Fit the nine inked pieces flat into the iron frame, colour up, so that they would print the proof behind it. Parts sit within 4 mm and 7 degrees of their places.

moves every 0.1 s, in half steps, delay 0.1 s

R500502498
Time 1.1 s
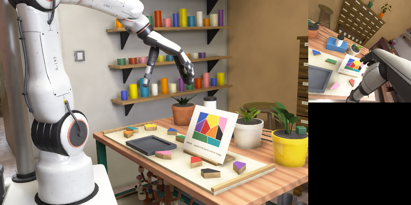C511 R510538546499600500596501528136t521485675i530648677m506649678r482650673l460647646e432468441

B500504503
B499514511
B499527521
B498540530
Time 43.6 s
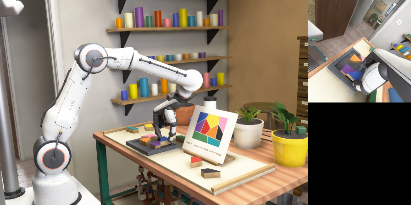C511 R507604582497600500431498572025t521535676i522597678m509564589r486561580l469559573e445513522

R502510498
R503508497
R503508497
hold
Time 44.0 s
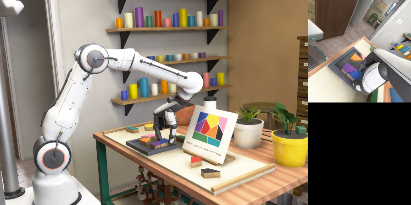C511 R508607582497600500431498572025t521535676i522597678m509564589r486561580l469559573e446513522

hold
hold
Rt501506499i501493499
R500502498t500502500i500498500
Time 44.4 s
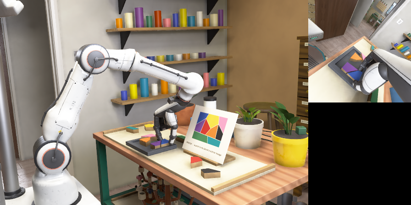C511 R508607582497600500431498572025t521534676i522597678m509564589r486561580l469559573e446514522

Rt500499500i500501500
R500498498t500499500i500501500
R500490498t500498500i500502500
R498482500500502500500t500497500i500502500
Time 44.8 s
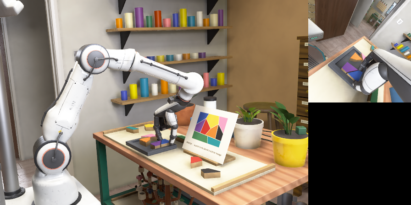C511 R508606582497600500431498572027t521533676i522599678m509564589r486561580l469559573e446513522

R494474511500506500500t500494500i500506500m500499503r500499502l500499502
R491472526500512500500t500489500i500511500m500499508r500500505l500498505
R485482554500524500500t500490500i500512500m500499508r500498505l500498504
R477494583500536500500t500493500m499500509r500495506l501498508
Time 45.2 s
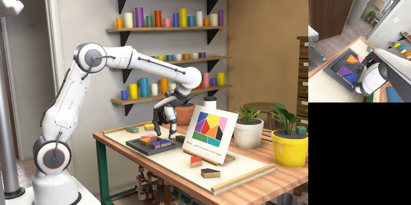C511 R506601588497600500438498579042t521523676i522609678m509563595r486560584l469557577e443512522

R471500602502544498500m499499508r500497506
R470500607503548495500m499499507r500498505l501499506
R470498609503548495500m500499505
R471498613503550497500r500500503
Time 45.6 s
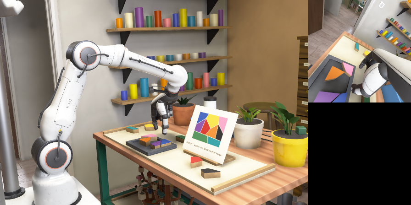C511 R501600611497600499469501595046t521520676i522613678m508562604r486556590l470555584e436510525

R470500609505550497500
R470498609505548495500r500501502
R472498606505546495500r500501502l500500501
R474500600503544495500
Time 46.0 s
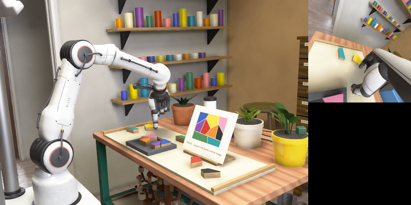C511 R495601635498600499504501600046t521520676i522613678m509562605r486557593l470555584e432510530

R475498591503542495500
R476498587505538495500
R483498563505528495500
R490498537503516497500
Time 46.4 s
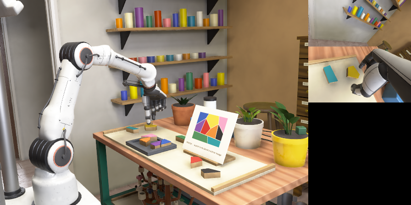C511 R490600653499600499531501595046t521520676i522613678m509562605r486557594l469555585e429512537

R497500513503506497500
R498502502
hold
hold
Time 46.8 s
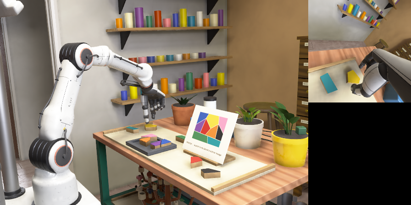C511 R490600655500600500534500594046t521520676i522613678m509562605r486557594l469555585e429512538

hold
R499506496t500504500i499496500
R497514497500500502500t500506500i499495500
R498524498i500495500
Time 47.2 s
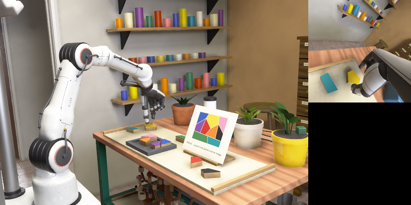C511 R489602655500600501534500594041t521523676i521610678m509562605r486557594l469555585e429512538

R500528498t500504500i500495500
R500528498500500500500t500504500i500495500
R499526496t500504500i500495500
R499522496t500504500i500495500
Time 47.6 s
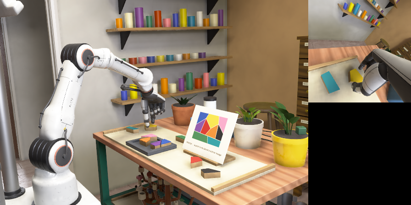C511 R489608655499600500534500594034t521528676i521604678m509562605r486557594l469555585e430513539

R500516498t500504500i500495500
Rt500504500i500495500
Rt500504500i500495500
Rt500504500i500495500
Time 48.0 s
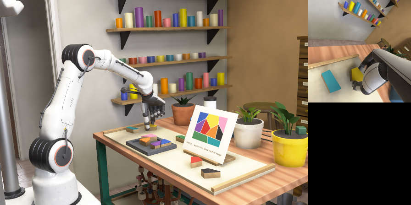C511 R489610655499600500534500594027t521532677i522600678m509562605r486557594l469555585e430513540

Rt500502499i500497499r500500499l501500499
Rt501505499i501494498m500500497r500500497l501500497
Rt501509498i501490497m500499495r500500496l501501496
Ri501491498r500500496l501501496
R499498496m500500495r500500496l501501496
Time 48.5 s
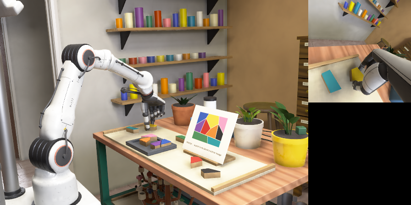C511 R489610655499600500534500594026t521533676i522598677m509561602r486557591l470556582e430513540

R499490496m500500495r500500496l501501497
R500480492r499500496l500501497
R503460475500502498500m500500496r499501496l500501497
R504446454499506496500m500500496r500501496l500501497
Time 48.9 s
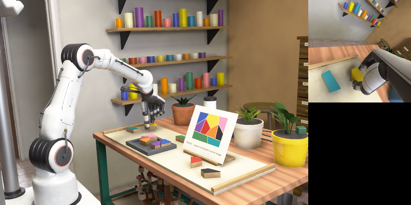C511 R489607654499600500534500594025t521533676i522598677m509561596r486557586l470557578e429512537

R507450427496510493500
R508472406494512491500m500501496r500501497l500501497
R512488395494514491500
R511498391494514491500r499502498l500501498
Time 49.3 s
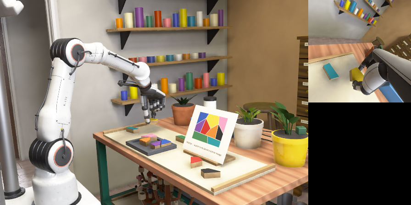C511 R491598638505600499541499591026t521533676i522598677m509562591r486558582l469559574e421506523

R511502389494514491500m500502498r499502498
R511502391492514491500
R511502391490514492500
R512502393490514492500
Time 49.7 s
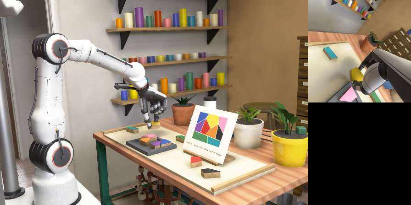C511 R494597614511599495551499586027t521533676i522598677m509564589r486560580l469559573e411503509

R510502406492512491500
R510504422492510493500
R505506448
R503508475496502499500
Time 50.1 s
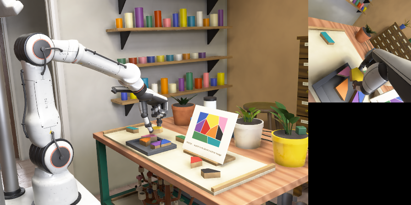C511 R497597595516598490558499581027t521533676i522598677m509564589r486560580l469559573e403503501

R502510489
R501508496
R500506498
hold
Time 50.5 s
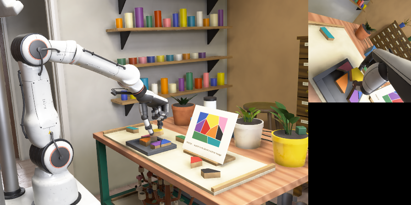C511 R497599593516598489558500581027t521533676i522598677m509564589r486560580l469559573e403503501

hold
hold
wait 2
R500502500498500498500
R498506500
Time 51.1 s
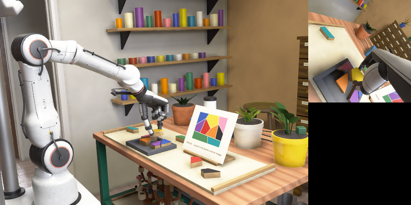C511 R497599593516598488558500581027t521533676i522598677m509564589r486560580l469559573e403503501

R498510498
R500510498
R502508498
R500506500
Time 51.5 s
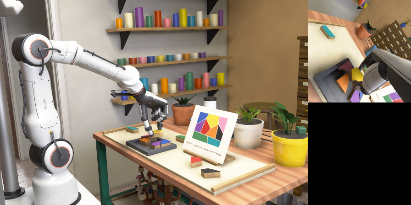C511 R497600593517598487558501581027t521533676i522598677m509564589r486560580l469559573e404503501

R496504501502500502500
R498504498505500505500
R505506495509500512500
R509510492512500518500
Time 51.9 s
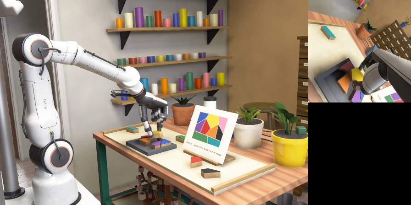C511 R496601593514599490558500581027t521533676i522598677m509564589r486560580l469559573e404503502

R509512492514500517500
R507512492512500516500
R503510493508500510500
R501510494505500505500
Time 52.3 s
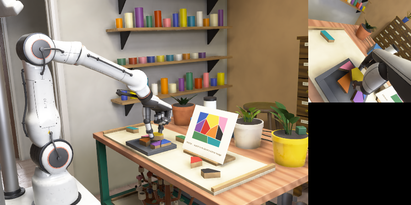C511 R497603593501600498558501581027t521533676i522598677m509564589r486560580l469559573e406503504

R499512494
R499512496
R500510498
R500510500
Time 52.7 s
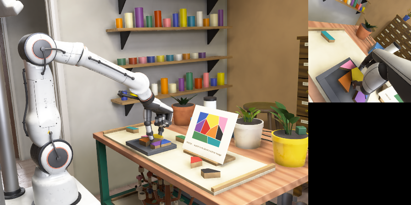C511 R497606592500600500558500581027t521533676i522598677m509564589r486560580l469559573e406503504

R501510504
R501508504
R500504502
hold
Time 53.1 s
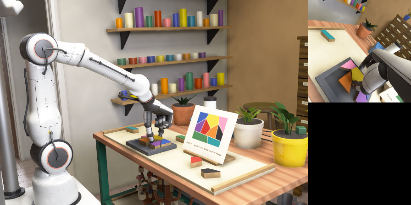C511 R498607593500600500558500581027t521533676i522598677m509564589r486560580l469559573e407503505

hold
R500502500t501506499i501495499
R500504500t500501500i500499500
R500502498t500499500i500501500
R500498498t500499500i500502500
R500492498t500498500i500502500
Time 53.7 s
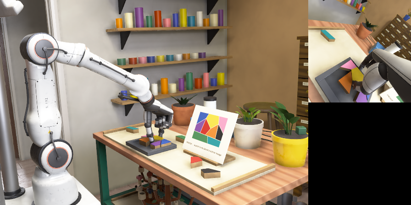C511 R497607593500600500558500581029t521531676i522599678m509564589r486560580l469559573e407503505

R502484500t500498500i500502500
R508476500500502500500
R519472502498506498500i500503500m500498507r500500504l501497504
R542480507495514495500m500497510r500498505l500498504
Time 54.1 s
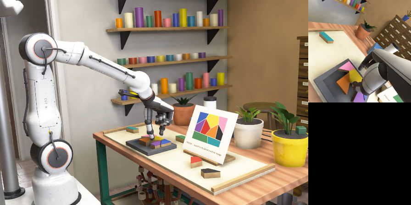C511 R500602593501600499560500580032t521530676i522602678m509564590r486560581l469559573e407503505

R568492512494522493500t501499500i500502500m500498512r500498510l501497508
R587500516492528491500t500499500m500500509
R596502518490530490500i499501500m500501506r500499506l500500504
R588502518492528490500r500500503l501500502
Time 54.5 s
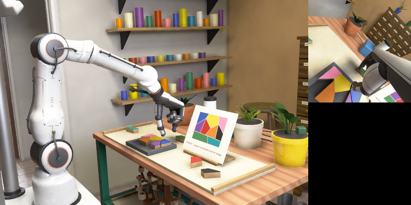C511 R517601596505600493574502567033t521529676i522604678m509562603r486558590l469556581e417504513

R573502515492524490500m500500502r500500503l501500503
R547500508494516491500l501500502
R523502503497508495500l500500502
hold
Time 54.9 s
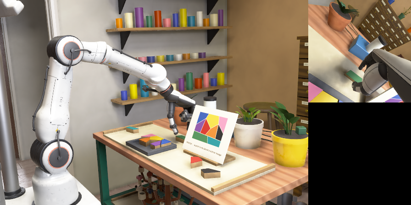C511 R529601599507599487582501557033t521529676i521605678m509562605r486558593l470556584e425506520

R502502498r500499501
hold
hold
hold
R490494494500494500500t500493500i500506500
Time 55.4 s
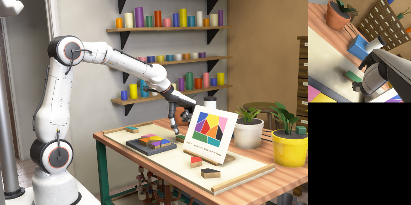C511 R529601598508599487582501557033t521529676i521605678m509562605r486557594l469556584e425506520

R481488490500486502500t500491500i500508500
R468486482499474506500
R456492475498466509500
R447496471498460511500
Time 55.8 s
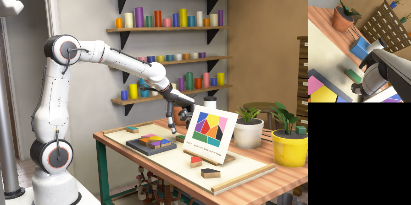C511 R524599596507599487573503568045t521520676i521612678m509562605r486557594l469556584e420504515

R444500469498456511500
R442500469496452511500
R436502467495448513500
R429502464493446514500
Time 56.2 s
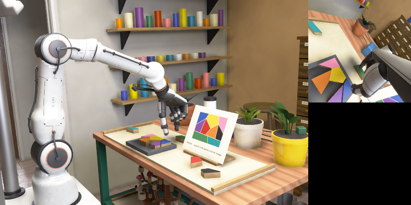C511 R511598590506599487545509589046t521520676i521612678m509562605r486557594l469556584e415503510

R425502463493442514500
R423502463490440512500
R423502463488442511500
R429502466486446511500
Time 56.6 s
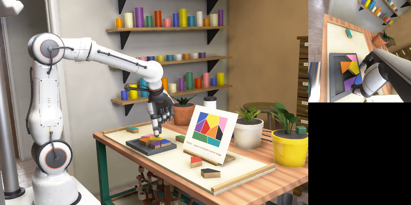C511 R495598582506598483503516599046t521520676i521612678m509562605r486557594l469556584e410503507

R438502470488454511500
R452504478491466508500
R466502483493476506500
R479502488495486503500
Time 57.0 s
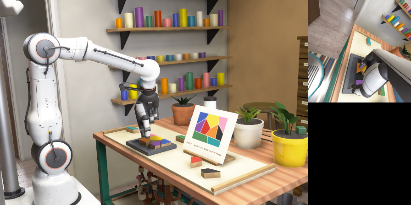C511 R484598576509597479472522593046t521520676i521612678m509562605r486557594l469556584e408503506

R493502495497494503500
hold
hold
hold
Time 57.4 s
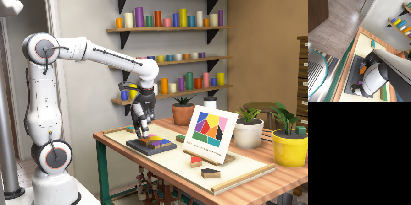C511 R482598575509597478467524591046t521520676i521612678m509562605r486557594l469556584e409503506

hold
R498510498500500502500
R496518501
R498524500498500502500
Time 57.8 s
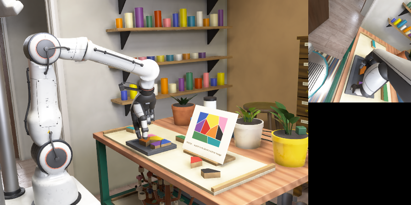C511 R482600575508597478467524591046t521520676i521612678m509562605r486557594l469556584e410503507

R498524498
R500520498
R500512500502500500500
hold
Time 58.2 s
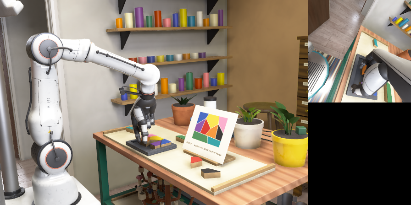C511 R481604576507597477467524591046t521520676i521612678m509562605r486557594l469556584e411503508

R502504500
R504502501
R507502503
R505502503
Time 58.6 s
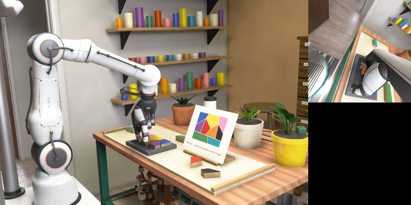C511 R482604576507597478467523591046t521520676i521612678m509562605r486557594l469556584e412503508

R505502503
hold
hold
R500500498i500501501
R497500497
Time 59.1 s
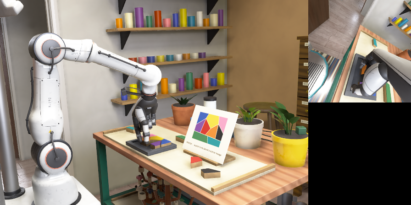C511 R483604577507597478467523591046t521520676i521612678m509562605r486557594l469556584e413503508

R497494497
R497486497
R500478498
R500476498
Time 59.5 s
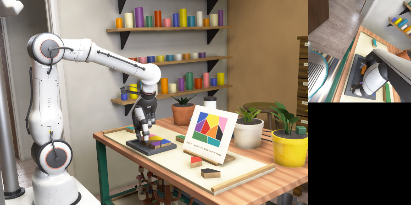C511 R482602576507597478467523591047t521520676i521613679m509562605r486557594l469556584e411503508

R500482498
R500492498
hold
hold
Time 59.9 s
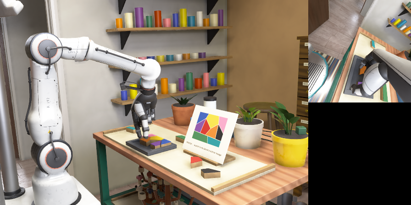C511 R482598576507597478467523591047t521520676i521613679m509562605r486557594l469556584e410503507

R500502500
hold
hold
hold
R509502502502506500500t500506500i500494499
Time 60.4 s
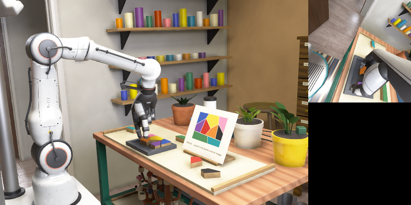C511 R482598576507597478467523591047t521520676i521613679m509562605r486557594l469556584e411503507

R520502508504516499500
R538502514506528499500i500495500
R552500522507540496500t500504500i500496500
R563500527511550494500t500503500i500496500
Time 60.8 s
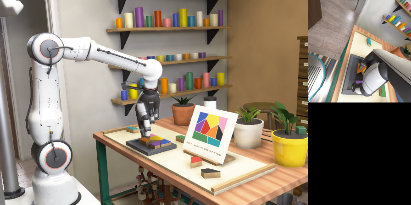C511 R488598579504598479482521596038t521525676i521608678m509562605r486557594l469556584e413503509

R572500532512558491500t500504500i500496500
R575502533512560487500t500502500i500497500r500500499
R577502535511562485500t501506499i501493499m500500497r500501496l501500497
R571500534509558486500t500501500i500499500m499500500r500500499l501500500
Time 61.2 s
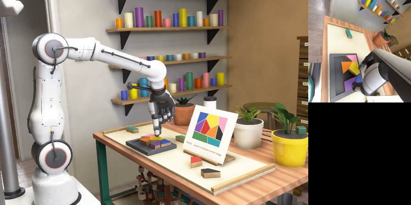C511 R504598586501599485525514596032t521529676i522603678m509562605r486557594l469556584e416504511

R566498531507554484500m500500501r500500501
R562500530507550484500i499503501
R555500529505546485500
R551500528503542485500
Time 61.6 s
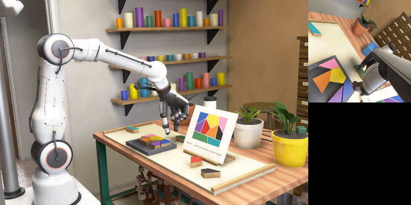C511 R518599593503599488562508578031t521530676i522603678m509562605r486557594l470556584e420504514

R547500527503540487500
R539504520501532487500
R523510511500518492500
R510516506501508494500
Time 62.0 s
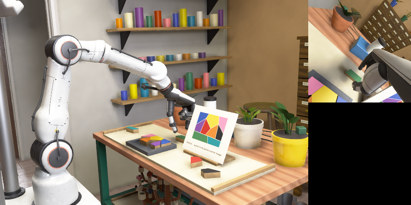C511 R528599598507599487581502559032t521530676i521604678m509562605r486557594l470556584e424506519

hold
hold
hold
hold
